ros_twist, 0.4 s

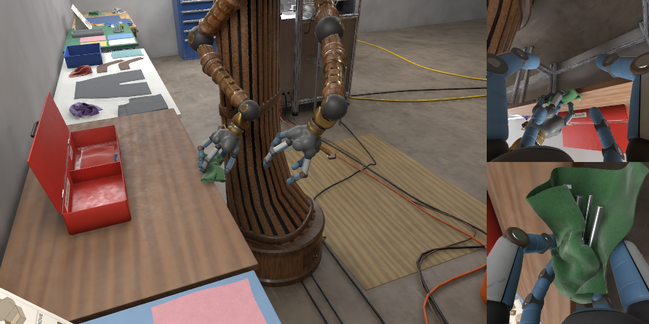R -58 -510 857, -43 -48 -76, 89 -8 -45, 39, tips 0 -30 177, 27 1 176, 1 29 176, -28 0 176. L 241 -475 932, -56 -12 -82, 71 -57 -40, 119, tips 0 70 179, 70 0 179, 0 -69 179, -69 0 179. Base. Camera 654 -1505 1599, -42 75 -51, 88 47 -3

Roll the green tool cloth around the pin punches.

right_twist: {linear: {x: 0.002, y: 0.003, z: 0.000}, angular: {x: -0.05, y: 0.06, z: 0.00}}
right_gripper: {position: 0.024}
right_thumb: {thumb_x: 0.000, thumb_y: 0.000, thumb_z: 0.000}
right_index: {index_x: -0.001, index_y: -0.001, index_z: 0.000}
right_middle: {middle_x: 0.000, middle_y: -0.001, middle_z: 0.001}
right_ring: {ring_x: 0.004, ring_y: -0.002, ring_z: -0.001}
left_twist: {linear: {x: 0.000, y: 0.000, z: 0.000}, angular: {x: 0.00, y: 0.00, z: 0.00}}
left_gripper: {position: 0.119}
left_thumb: {thumb_x: 0.000, thumb_y: 0.000, thumb_z: 0.000}
left_index: {index_x: 0.000, index_y: 0.000, index_z: 0.000}
left_middle: {middle_x: 0.000, middle_y: 0.000, middle_z: 0.000}
left_ring: {ring_x: 0.000, ring_y: 0.000, ring_z: 0.000}
cmd_vel: {linear: {x: 0.000, y: 0.000}, angular: {z: 0.000}}
